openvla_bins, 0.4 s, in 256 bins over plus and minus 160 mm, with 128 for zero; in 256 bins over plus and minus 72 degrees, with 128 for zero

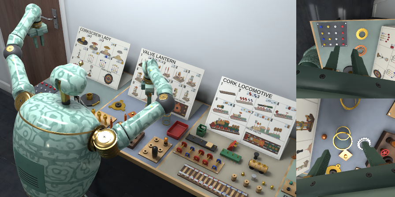R 6 8 1917, -3 80 60, -1 60 -80, 75. L -642 -318 2074, -3 80 60, 75 -38 54, 28. Base. Camera 1299, 2 -80 -60

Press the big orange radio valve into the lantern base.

130 141 140 128 128 128 173 128 128 128 128 128 128 64 128 128 128
